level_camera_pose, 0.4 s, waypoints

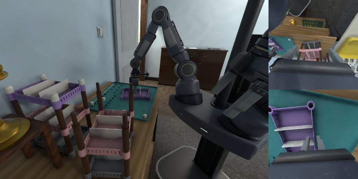R 10 437 869, 0 100 0, -4 0 -100, 25. L 237 169 291, -39 91 12, -29 0 -96, 110. Base. Camera 1273, 0 43 90, 100 0 0
R503609467500600500496500400025 L559542323461591512471500404110 B500500500

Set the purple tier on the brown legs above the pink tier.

R502620467
